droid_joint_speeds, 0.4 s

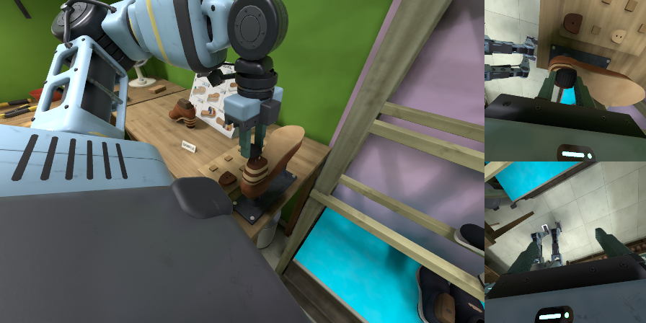R joints 159 60 -86 113 125 -115 62, 367 -299 310, 0 0 -100, 0 -100 0, 110. L joints -2 117 56 128 121 -92 159, 363 292 204, 0 1 -100, 98 19 0, 35. Torso joints 367. Base. Head 55 42. Camera 176 68 425, 43 60 -67, 82 -58 0

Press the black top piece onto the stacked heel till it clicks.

[0.00, 0.00, 0.00, 0.00, 0.00, 0.00, 0.00, 0.00, -0.05, 0.11, 0.00, 0.02, 0.00, 0.13, 0.06, 0.77, 0.000, 0.000, 0.000, 0.000, 0.00, 0.00]
